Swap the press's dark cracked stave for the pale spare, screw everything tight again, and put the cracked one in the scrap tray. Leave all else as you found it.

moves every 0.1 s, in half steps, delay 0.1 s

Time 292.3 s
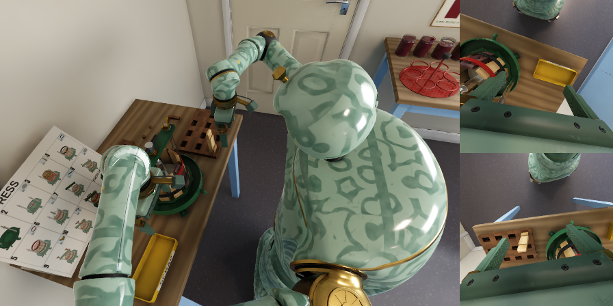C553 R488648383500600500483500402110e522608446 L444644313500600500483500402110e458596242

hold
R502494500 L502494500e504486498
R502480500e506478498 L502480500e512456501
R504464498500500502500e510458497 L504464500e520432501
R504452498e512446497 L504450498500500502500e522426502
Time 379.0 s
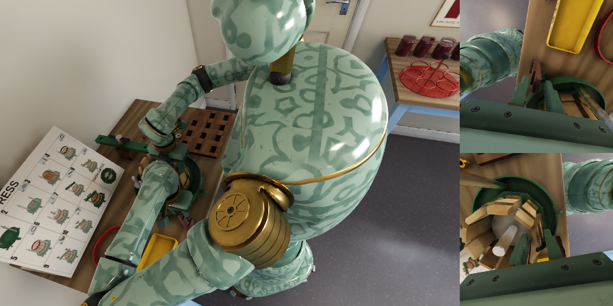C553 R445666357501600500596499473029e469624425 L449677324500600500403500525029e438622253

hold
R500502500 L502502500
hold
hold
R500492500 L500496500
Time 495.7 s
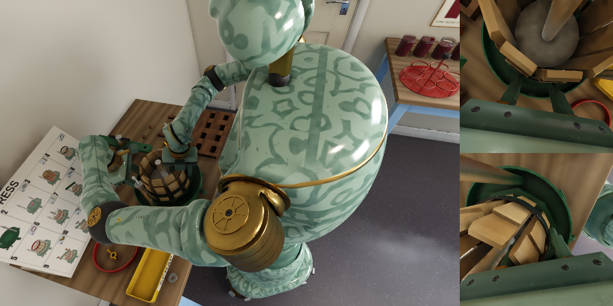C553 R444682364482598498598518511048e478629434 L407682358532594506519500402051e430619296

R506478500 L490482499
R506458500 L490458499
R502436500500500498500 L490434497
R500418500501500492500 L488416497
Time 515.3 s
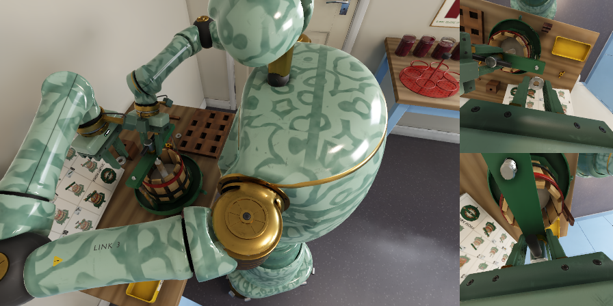C553 R429646362490591459597499474036e473594446 L421619336500600500474500404027e424581266

R502502500
R502510498500500500520
R502508498
R502498500500500500500
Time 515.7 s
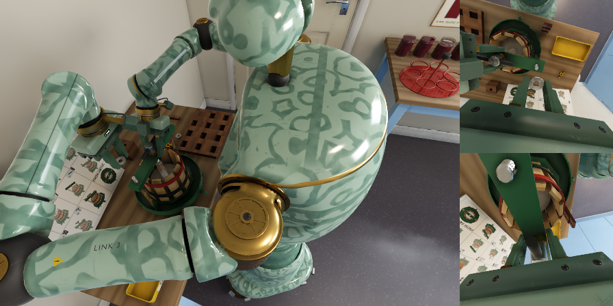C553 R429648361490591460597500474056e473595446 L421619336500600500474500404027e424581266

hold
hold
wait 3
R502496500
R503480508
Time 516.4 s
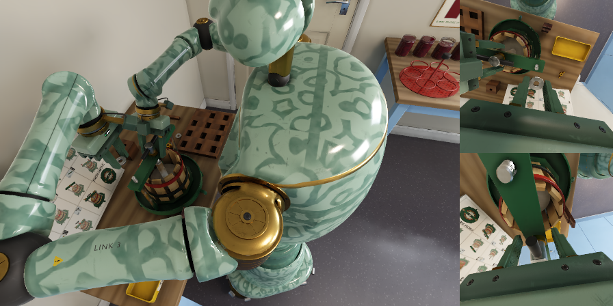C553 R429648362490591460597499474056e473595446 L421619336500600500474500404027e424581266

R505460516
R508444525
R508440529500502500489
R501458536502508500500
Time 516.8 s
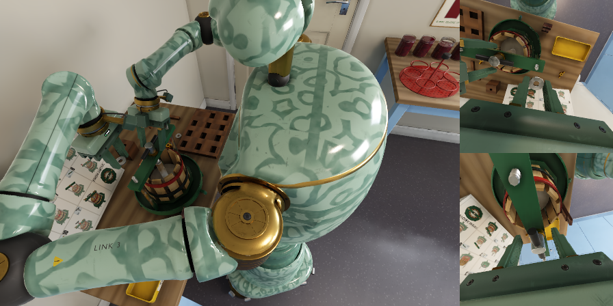C553 R430639366489591460596500474056e476588450 L421619336500600500474500404027e424581266

R497480546506518498500
R493488572508532497500
R489486599510542495500
R490492612513550493500
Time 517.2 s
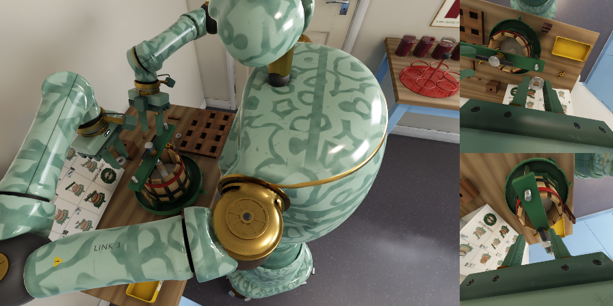C553 R429634379484593467590500457045e483583457 L421619336500600500474500404027e424581266

R490506612513554491500
R491536598513556489500
R492566582511556489500
R495590570511556489500
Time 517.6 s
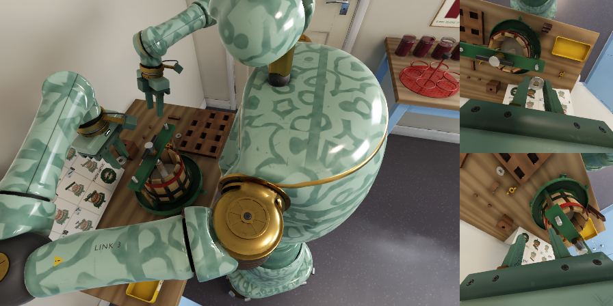C553 R427638402481597482565499424045e490582462 L421619336500600500474500404027e424581266

R497604562509554489500
R500610558507554486500
R500610556507554486500
R500610556505554486500
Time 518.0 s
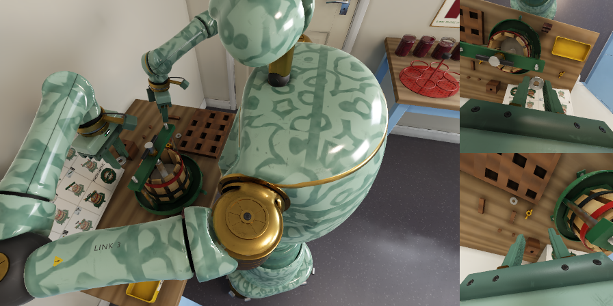C553 R426661416486599496529500404045e489591461 L421619336500600500474500404027e424581266

R500608556503554486500
R500604552501552486500e483542483
R501596548499548488500
R499572536499538492500
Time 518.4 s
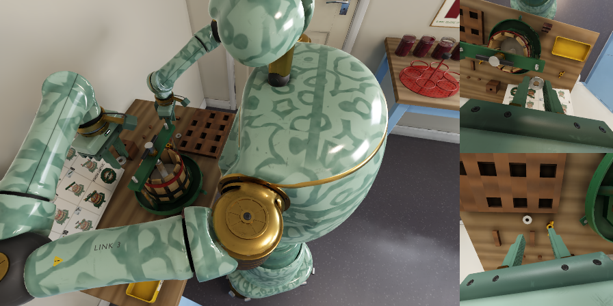C553 R426685427496600501489501401045e486601458 L421619336500600500474500404027e424581266

R500546522500524494500
R499522508500512498500
hold
R500498500
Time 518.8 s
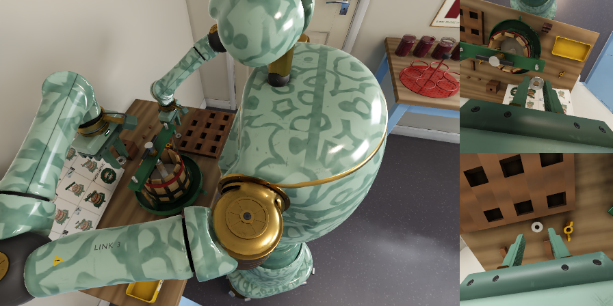C553 R426694432500600501473501404045e485604456 L421619336500600500474500404027e424581266

hold
hold
hold
R500516500
R498536500
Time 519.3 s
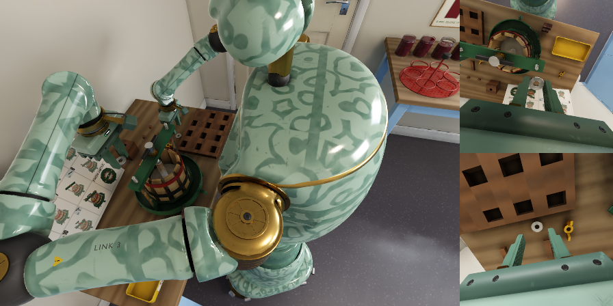C553 R425694432500600501473501404045e485605456 L421619336500600500474500404027e424581266

R498550500498500500500
R498554500
R500538500
R500518500
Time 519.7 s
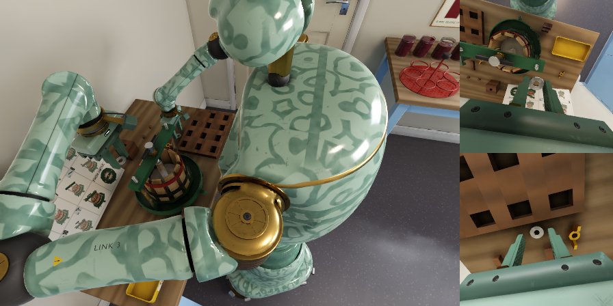C553 R425705432501600500474500404045e484612453 L421619336500600500474500404027e424581266

R500506500
R502502500500498500471
hold
R500502498500500500500
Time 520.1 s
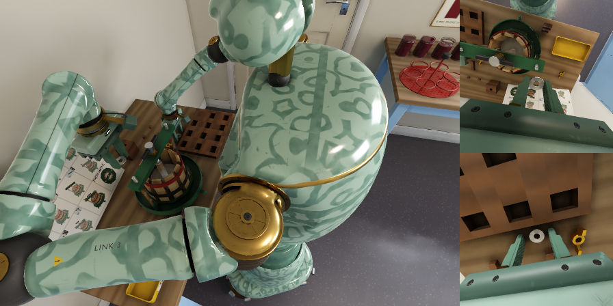C553 R425706432500600500474500403027e483612452 L421619336500600500474500404027e424581266

R500504498
hold
hold
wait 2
R502484498 L500516500
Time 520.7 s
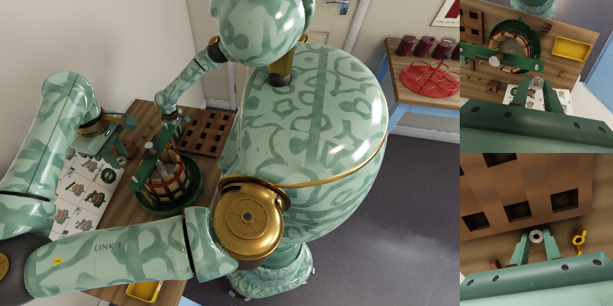C553 R425706432500600500474500403027e483612452 L421619336500600500474500404027e424581266

R502464498 L500536500
R500454494 L500558500
R505452484 L502572500
R508430473e501452514 L502564500e500556498
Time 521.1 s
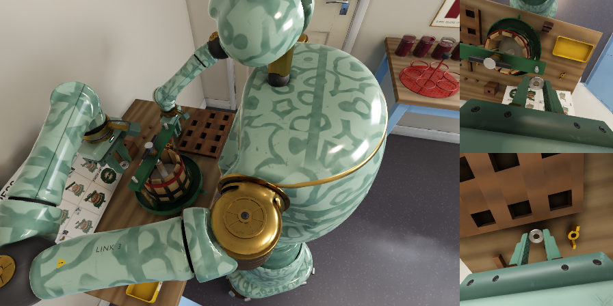C553 R425699431500600500474500403027e485607455 L421629336500600500474500404027e424589265

R509404465 L502544500
R511388459 L502522498
R511382455
R511380455
